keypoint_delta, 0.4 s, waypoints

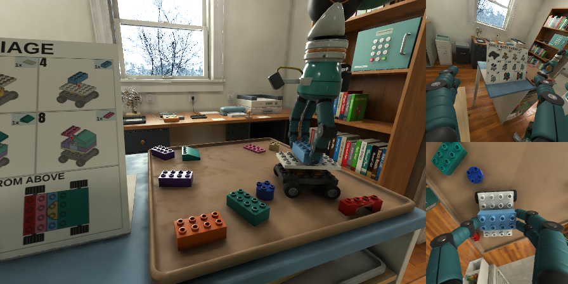R 175 114 342, -3 100 2, 8 -2 100, 57, tips 0 -37 145, 12 37 147, -12 37 146. L -543 -116 -197, 14 19 97, 97 -22 -10, 126, tips 0 75 145, 12 -74 147, -12 -74 147. Base. Head -45 17. Camera 1082, 0 29 96, 100 0 0

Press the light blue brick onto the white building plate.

R500520499502500516500499487t500523494i500480496m500480496 L500500501500500500500500500 B500500500
